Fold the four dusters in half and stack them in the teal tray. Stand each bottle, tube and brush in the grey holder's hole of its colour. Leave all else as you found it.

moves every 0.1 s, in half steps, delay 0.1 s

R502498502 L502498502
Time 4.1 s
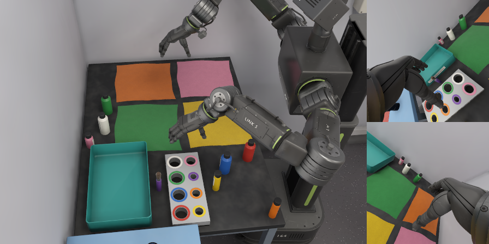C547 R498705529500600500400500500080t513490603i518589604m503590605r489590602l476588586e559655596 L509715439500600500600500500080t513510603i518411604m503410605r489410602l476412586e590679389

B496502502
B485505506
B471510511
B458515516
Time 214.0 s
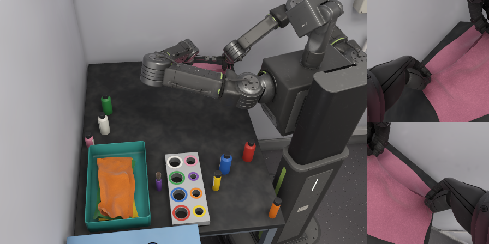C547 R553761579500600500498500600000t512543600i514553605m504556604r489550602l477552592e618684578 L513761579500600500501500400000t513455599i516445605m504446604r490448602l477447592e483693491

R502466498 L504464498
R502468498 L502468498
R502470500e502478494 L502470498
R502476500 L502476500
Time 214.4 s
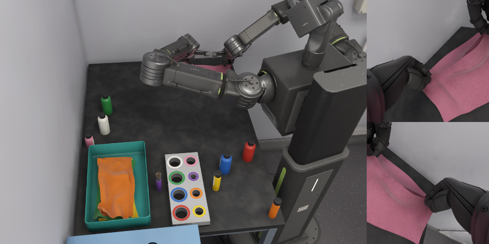C547 R553755579500600500498500600000t512543600i514553605m504556604r489550602l477552592e619679577 L513755579500600500502500400000t513455599i516445605m504446604r490448602l477447592e483691490

R502482498 L502482500
R502490498
hold
L504498498
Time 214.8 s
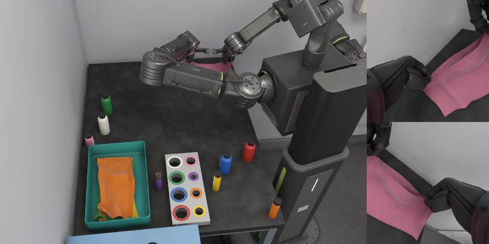C547 R553753579500600500498500600000t512543600i514553605m504556604r489550602l477552592e619676576 L513753579500600500502500400000t513455599i516445605m504446604r490448602l477447592e483690490

hold
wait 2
R504496500 L502496498
R504492500 L502492498
R502486500 L502486498
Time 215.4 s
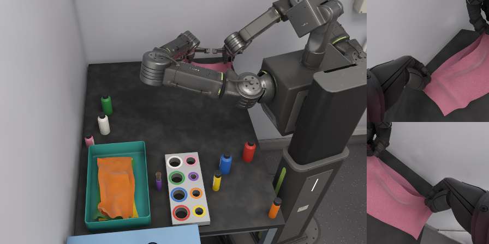C547 R553752579500600500498500600000t512543600i514553605m504556604r489550602l477552592e619676576 L514752579500600500502500400000t513455599i516445605m504446604r490448602l477447592e483690489

R502480498 L502480498
R502474500500498500500e502482494 L502472498502498502500
R504466500e506474492 L504466498
R506460502e508470492 L506458498
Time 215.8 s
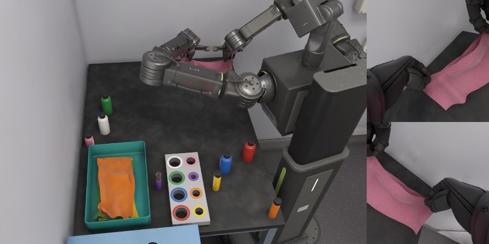C547 R553749579500600500497500600000t512543600i514553605m504556604r489550602l477552592e620675576 L514749579500600500502500400000t513455599i516445605m504446604r490448602l477447592e483689489

R506452502502498500500 L506454498500498500500
R506450504502496500500 L506450498500496500500
R506448506 L508450496500494500500
R508450508500494500500e517462487 L508448496500494500500e506476500
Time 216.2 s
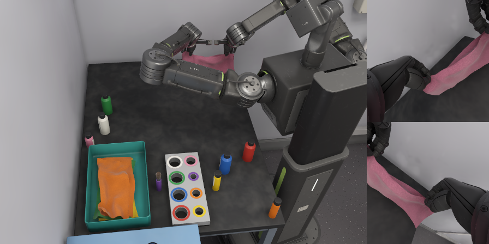C547 R553741580500600501496499600000t512543600i514553605m504556604r489550602l477552592e622669575 L514741579500600501504501400000t513455599i516445605m504446604r490448602l477447592e483687488

R508450508e515452479 L508450496500494500500
R508450508500492500500e515448475 L510450499500494500500
R509450511500492500500e517448475 L510450499500492500500
R509450513500488500500e521450475 L512450499500488500500
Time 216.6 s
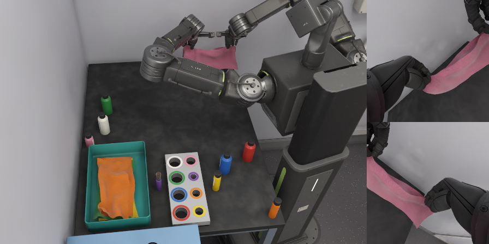C547 R554732581500600500492500600000t512543600i514553605m504556604r489550602l477552592e625661572 L515732578500600501508501400000t513455599i516445605m504446604r490448602l477447592e484683487

R511450515500488500500e525454477 L514450499498486500500
R513450517500486500500e529466485 L516450497500486502500
R513452517500484500500 L518452497500486502500
R515454519500484500500 L518454497500484500500
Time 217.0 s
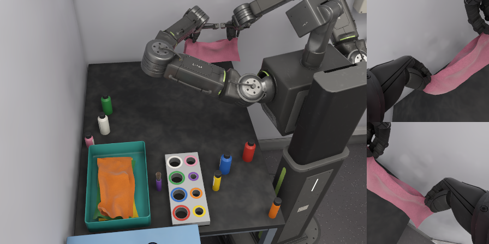C547 R556724584500600500484500599000t512543600i514553605m504556604r489550602l477552592e630653568 L517724578500600501516501401000t512455599i516445605m504446604r490448602l477447592e485679488

R513456519500484500500 L518454497500484500500
R515456519500484500500 L518456497500484500500
R515458517500484500500 L520458497500484500500
R515462515500484500500 L520462497500484500500
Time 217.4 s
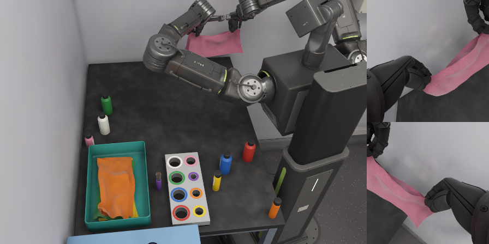C547 R558716588500600500474500597000t512543600i514553605m504556604r489550602l477552592e637651568 L520716578500600500525500403000t512455599i516445605m504446604r490448602l477447592e486674490

R513468515500486500500 L518468497500486500500
R511474513500488502500 L516474497500488502500e512476509
R510480509500492502500 L514480497500492500500e514474507
R508486504502494500500 L510486497500494500500e512476503
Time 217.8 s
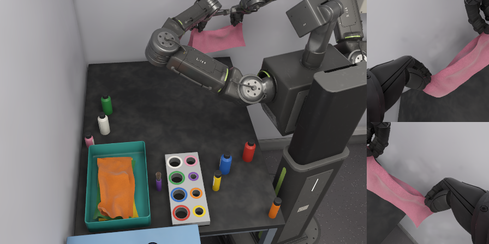C547 R560711590500600500466500594000t512543600i514553605m504556604r489550602l477552592e642650570 L523711578500600501533501406000t512455599i516445605m504446604r490448602l477447592e488671491

R506490502 L508490498500496500500e510480503
R504496500500498500500 Le508486502
hold
hold
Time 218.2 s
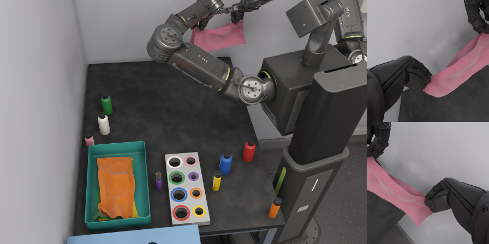C547 R560709591500600500464500593000t512543600i514553605m504556604r489550602l477552592e644650570 L524710577500600500536500407000t512455599i516445605m504446604r490448602l477447592e490667492

hold
hold
hold
hold
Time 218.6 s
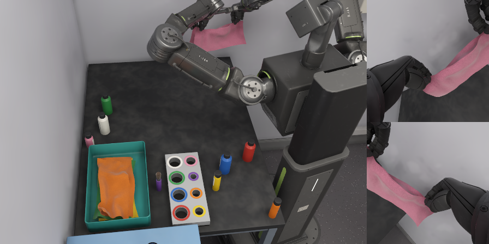C547 R560709591500600500464500593000t512543600i514553605m504556604r489550602l477552592e644650570 L524709577500600500536500407000t512455599i516445605m504446604r490448602l477447592e490666491

hold
hold
hold
hold
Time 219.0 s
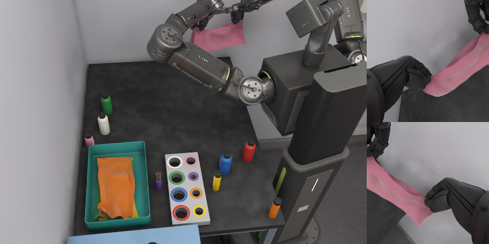C547 R560709591500600500465500593000t512543600i514553605m504556604r489550602l477552592e644650570 L524709577500600500536500407000t512455599i516445605m504446604r490448602l477447592e490666491

hold
B500500501
B500500506
B501501513
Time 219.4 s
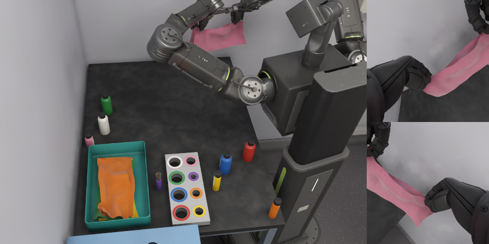C547 R560709591500600500464500593000t512543600i514553605m504556604r489550602l477552592e644650570 L524709577500600500536500407000t512455599i516445605m504446604r490448602l477447592e490666491

B501501521
L500498498 B501501529
B502502537
B502502545
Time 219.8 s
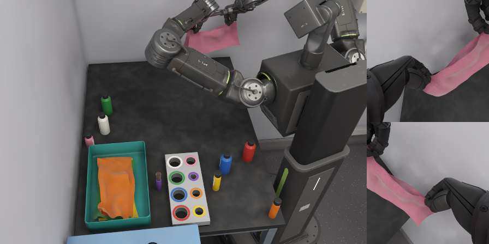C547 R552710587500600500458500591000t512543600i514553605m504556604r489550602l477552592e638650572 L516709571500600500542500409000t512455599i516445605m504446604r490448602l477447592e489666485

B502502552
B503503558
B503503563
B503503568
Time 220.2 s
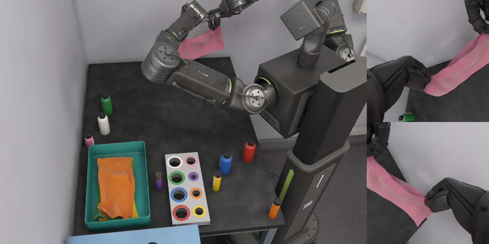C547 R534709577500600500444500583000t512543600i514553605m504556604r489550602l477552592e623650575 L502709555500600500556501417000t512455599i516445605m504446604r490448602l477447592e488667467

B503504573
B504504578
B504504581
R502498500 B504504583
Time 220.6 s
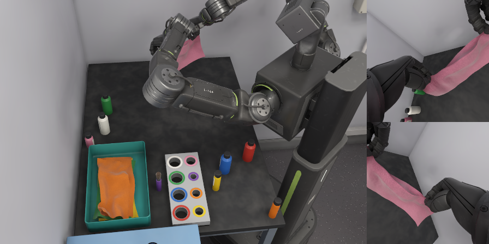C547 R512709558500600500428500569000t512543600i514553605m504556604r489550602l477552592e600650575 L485709530500600500573500431000t512455599i516445605m504446604r490448602l477447592e492667441

B504504585
B504504586
Lt505480487 B503504586
B503504585
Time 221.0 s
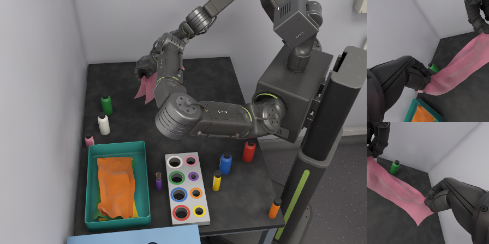C547 R493709531500600500413500549000t512544600i514553605m504556603r489550602l477552592e574650570 L474709498500600500587500451000t512455599i516445605m504446604r490448602l477447592e502667413

B504504584
Lt505479486i500522491m500504498 B504504582
Lr500501500l500501500 B504504579
B503504576
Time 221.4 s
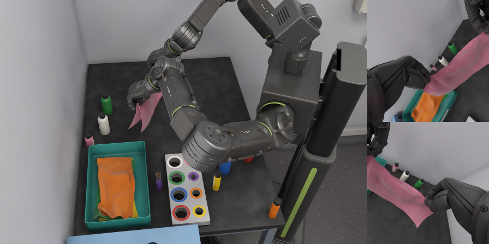C547 R482709501500600500403500526000t512544600i514553605m504556603r489550602l477552592e551650558 L471709464500600500597500474000t510454599i512445605m503445604r490448602l477447592e519667389

B503503571
B503503566
B503503561
B503503555
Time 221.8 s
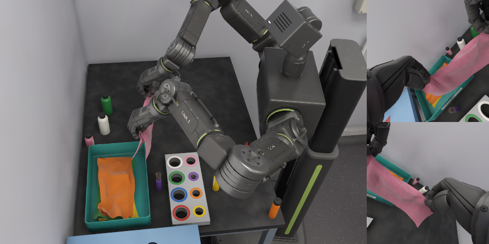C547 R478709475500600500400500506000t512544600i514553605m504556603r489550602l477552592e533650544 L476709436500600500600501494000t510454599i513445605m503445604r490449602l477448592e538667372

B502502548
Lm500505498 B502502540
B501502533
B501501526
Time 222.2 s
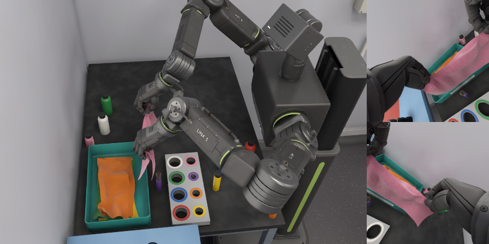C547 R478709457500600500400500492000t512544600i514553606m504556603r489550602l477552592e523650532 L481709418500600500600500508000t510454599i513445605m503445604r490449602l477448592e553667363

B501500518
B501500509
hold
hold
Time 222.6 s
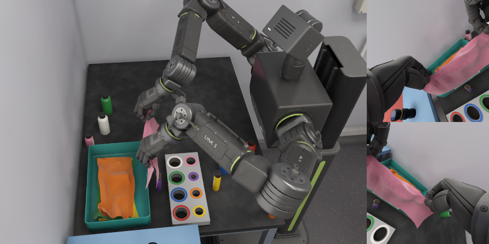C547 R479709451500600500401500488000t512544600i514553606m504556603r489550602l477552592e520650528 L484709413500600500599500512000t510454599i514445605m503445604r490449602l477448592e559666360

hold
hold
hold
hold
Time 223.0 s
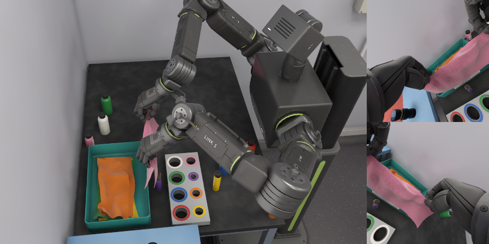C547 R479709451500600500401500488000t512544600i514553606m504556603r489550602l477552592e520650528 L484709413500600500599500512000t510454599i514445605m503445604r490449602l477448592e559666360

hold
hold
hold
hold
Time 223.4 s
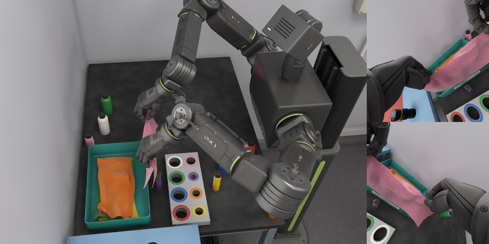C547 R479709451500600500401500488000t512544600i514553606m504556603r489550602l477552592e520650528 L483709413500600500599500512000t510454599i514445605m503445604r490449602l477448592e559666360

hold
hold
hold
hold
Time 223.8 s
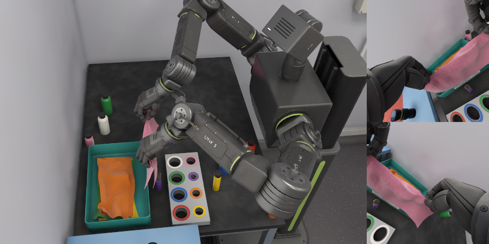C547 R479709451500600500401500488000t512544600i514553606m504556603r489550602l477552592e520650528 L483709413500600500599500512000t510454599i514445605m503445604r490449602l477448592e559666360

hold
R498500502 L498500502
R494502502 L494502500
R488506499 L488506497
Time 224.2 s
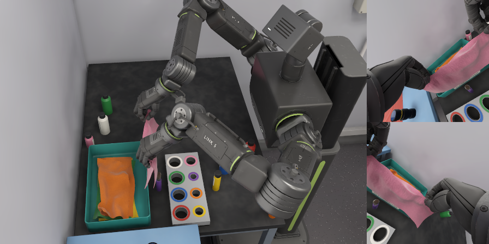C547 R479709451500600500401500488000t512544600i514553606m504556603r489550602l477552592e520650528 L483709413500600500599500512000t510454599i514445605m503445604r490449602l477448592e559667360

R480508497 L482508495
R474514495 L474514495
R468520494 L468520492
R466526492 L466524492
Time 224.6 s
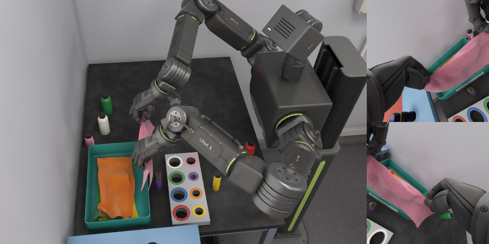C547 R475711450500600500401500488000t512544600i514553606m504556603r489550602l477552592e518652526 L479711412500600500599500512000t510454599i514445605m503445604r490449602l477448592e557667360

R466528492 L466528490
R470532494 L472530491
R474534495 L474534493
R478538495 L478538493
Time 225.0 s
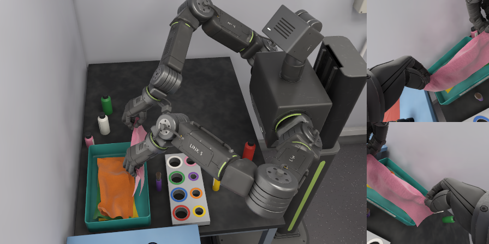C547 R469717449500600500401500488000t512544600i514553606m504556603r489550602l477552592e515656524 L473717410500600500599500512000t510454599i514445605m503445604r490449602l477448592e554669361

R480540497 L480542495e482512505
R482544497 L484544495e484512505
R486546499 L486544497
R492546500 L490546497
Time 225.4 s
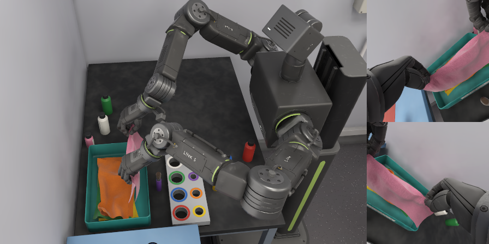C547 R465724448500600500401500488000t512544600i514553606m504556603r489550602l477552592e512660521 L470725408500600500599500512000t510454599i514445605m503445604r490449602l477448592e551672362

R494546502 L494546498
R496546502 L496546500
R496544502e480538499 L498544500
R498538502e482538501 L498536502
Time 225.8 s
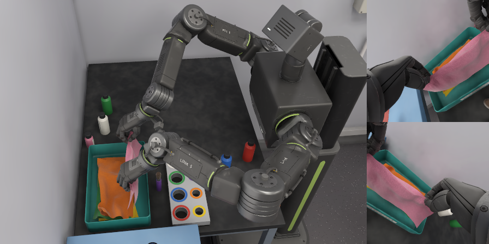C547 R463733447500600500401500488000t512544600i514553606m504556603r489550602l477552592e510664520 L468733408500600500599500512000t510454599i514445605m503445604r490449602l477448592e549675362

R500530504 L500530502
R502520504 L502520502
R502512502 L502512502
hold
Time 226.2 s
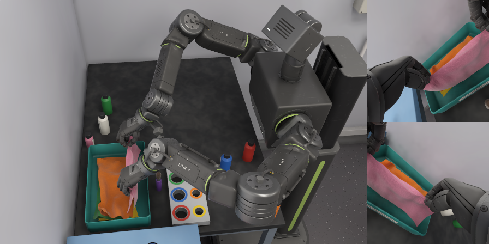C547 R463738448500600500401500488000t512544600i514553606m504556603r489550602l477552592e508669520 L468738408500600500599500512000t510454599i514445605m503445604r490449602l477448592e547678362

L502502502
hold
hold
hold
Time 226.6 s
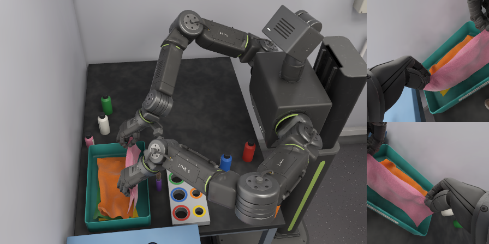C547 R463739447500600500401500488000t512544600i514553606m504556603r489550602l477552592e508670520 L468739408500600500599500512000t510454599i514445605m503445604r490449602l477448592e547678362

hold
hold
hold
R502500502
R502504502 L502500502
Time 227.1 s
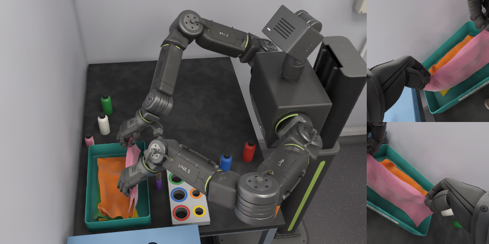C547 R463739447500600500401500488000t512544600i514553606m504556603r489550602l477552592e508670520 L468739408500600500599500512000t510454599i514445605m503445604r490449602l477448592e547678361

R502508502 L502504502
R500510504 L500510502
R498514504500498500500 L498514500
R496518504 L496516500500500498500e490504505
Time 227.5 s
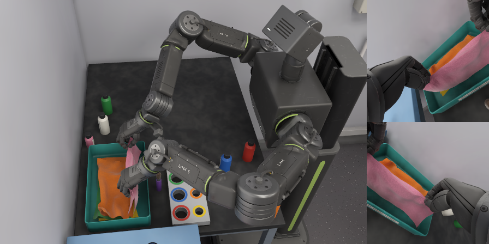C547 R463740447500600500401500488000t512544600i514553606m504556603r489550602l477552592e507670520 L468740408500600500599500512000t510454599i514445605m503445604r490449602l477448592e547678362

R494520502 L496518500e490500507
R492518502e490526499 L492518500
R486516501e488532499 L486516499
R480514501500500500500e488534499 L480512499
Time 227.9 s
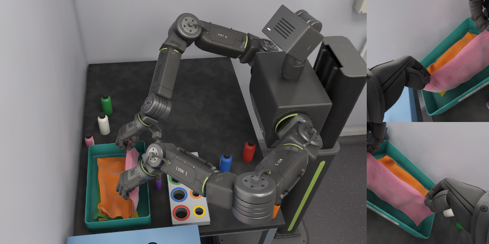C547 R462743448500600500401500487000t512544600i514553606m504556603r489550602l477552592e506673519 L467743407501600500599499512000t510454599i514445605m503445604r490449602l477448592e546679362

R474512501e490530495 L474512499
R470512498500500498500 L470512496500500498500
R468510498 L468510498
R468512498500500498500 L468510498500500498500
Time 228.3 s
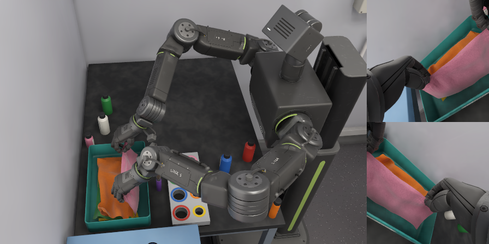C547 R457746447501600500401501487000t512544600i514553606m504556603r489550602l477552592e505678519 L462746406501600500599499512000t510454599i514445605m503445604r490449602l477448592e543680364

R470512498500500498500 L472512499500500498500
R472514499500500498500 L474514499500500498500
R474514499500500496500 L474516499500500496500
R476516499 L474516499
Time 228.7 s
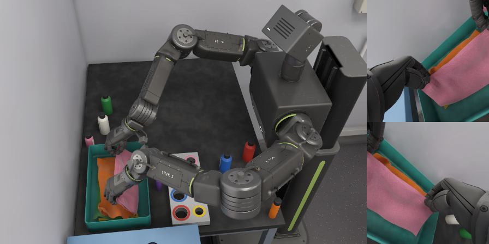C547 R451748446503600501401503487000t512544600i514553606m504556603r489550602l477552592e504682516 L456748406503600501599497512000t510454599i514445605m503445604r490449602l477448592e539682367

R476518499500500496500 L474516499500498496500
R476520499500500496500 L476518499500500496500
R476520499500500496500 L476518499500500496500
R476518499500500496500 L476520499500500496500
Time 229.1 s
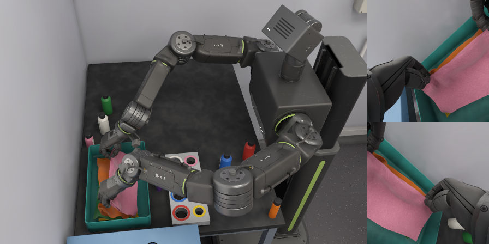C547 R447752446506600501401506487000t512544600i514553606m504556603r489550602l477552592e503686513 L451752405506600501599494512000t510454599i514445605m503445604r490449602l477448592e535684370

R476520499 L476520499500500496500
R476520501500500498500 L478522499
R480520499500500498500 L480520499500500498500
R482520499500500496500 L484520499500500496500
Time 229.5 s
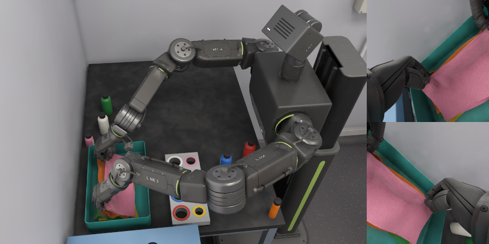C547 R442756445508600502401508487000t512544600i514553606m504556603r489550602l477552592e503691509 L447755405509600502599491512000t510454599i514445605m503445604r490449602l477448592e531687374

R486518499500500496500e505536480 L486518499
R490518501500500496500e503540484 L490516501500500496500
R494514504e501532488 L492514502
R496512504500500498500e503526490 L496510502500500498500
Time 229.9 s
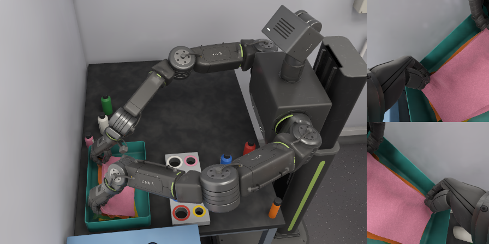C547 R439759445511599502401512487000t512544600i514553606m504556603r489550602l477552592e504697506 L444759404512599502599488512000t510454599i514445605m503445604r490449602l477448592e529690376

R500508502e503524488 L498508502e496510508
R500504500e503522490 L500504502e491506510
R502502502 Le491500510
hold
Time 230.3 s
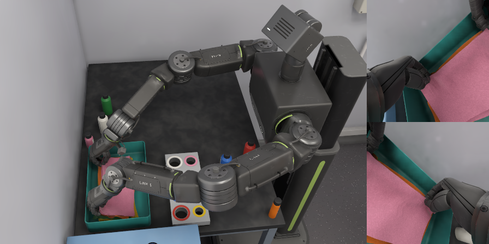C547 R438761445513599502402513487000t512544600i514553606m504556603r489550602l477552592e504701505 L443761404513599502598487512000t510454599i514445605m503445604r490449602l477448592e528691378

hold
L502498502498498498500
hold
hold
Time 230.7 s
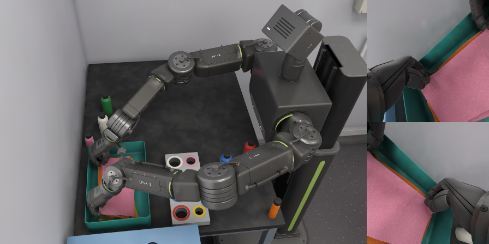C547 R438761445512599502402513487000t512544600i514553606m504556603r489550602l477552592e504701505 L443761404513599502598487512000t510454599i514445605m503445604r490449602l477448592e527691378

L502498502500500500500
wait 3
Rt504518489i502479492m500495499 Lt506483489i503521492l500499500
Rt502504498i502488496m500497500r500503500l500503500 Lt504498498i503514496m501503500r500497500l500497500
Rt501486504i503498499m500500501r500505500l500505500 Lt503516504i503503499m500500501r500495500l500495500
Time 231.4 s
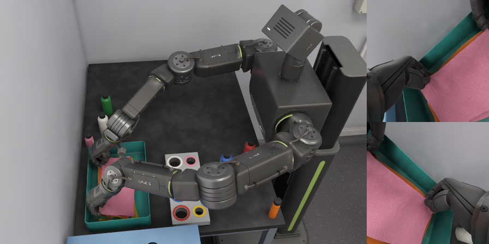C547 R438761445512599502402512487000t512544600i514553606m504556604r489550602l477552592e504701505 L443761404513599502598486513000t510454599i514445605m503445604r490449602l477447592e527691379

Rt501479505i503503500m500500501r500506500l500506500 Lt501522505i502498500m500498501r500495500l500495500
Rt500478504i503504500m500501501 Lt501523505
Rt500488502 Lt500512502
Rt500497500i501501500 Lt500504500
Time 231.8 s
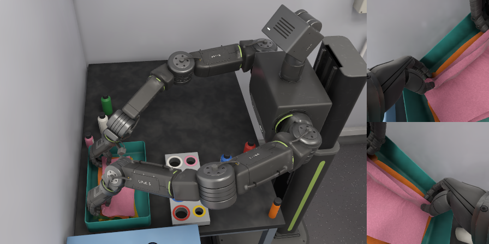C547 R438761445512599502402512487017t513525604i517555605m504556605r489556602l477558592e504701505 L443761404513599502598486513017t513474604i517445605m503444605r490444602l476442592e527691379

hold
Lt500499500
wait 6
R502496502 L504496500
R502492502 L504492500
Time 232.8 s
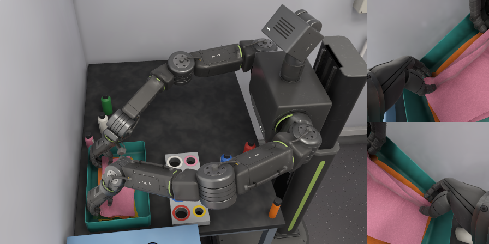C547 R438761445512599502402512487021t513522604i518556605m504556605r489557602l476559592e504701505 L443761404513599502598486513021t513478604i517444605m503444605r490444602l476442592e527691379

R502484502e500506496 L502484502500500502500
R504476502e498502498 L502478502500502504500
R504468502498502502500e498492504 L502470502
R504460502e500480504 L504462502500500504500
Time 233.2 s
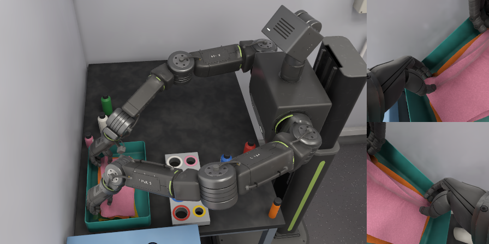C547 R438759445512599502402513487021t513522604i518556605m504556605r489557602l476559592e504701505 L443759404512599502599488512021t513478604i517444605m503443605r490444602l476442592e528690378

R506456504498502504500 L506456504500500506500
R510456505500500506500 L510456503500500506500
R514456505500500508500 L514456503498500508500
R518456505500500508500 L518456503498500508500
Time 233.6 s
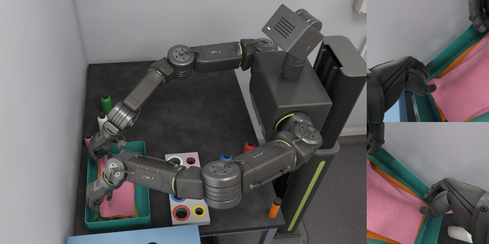C547 R438752445509600501401509488021t513522604i518556605m504556605r489557602l476559592e503697508 L444752404509600501599491512021t513478604i517444605m503443605r490444602l476442592e529686376

R520458505500500506500 L520458505500500508500
R524462505500500506500 L522462505500500506500
R526464505500500506500 L524464505500500506500
R528466505498500506500 L528466505
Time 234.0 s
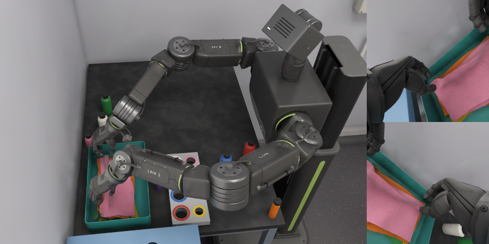C547 R441745445505600501401506488021t513522604i518556605m504556605r489557602l476559592e503691512 L446745405504600501599495512021t513477604i517444605m503443605r490444602l476442592e533682373

R532466506498500504500 L532466506500500504500
R534470506498500504500 L534470506500500504500
R532474506500500504500 L532474506500500504500
R528480505 L528480505500500504500
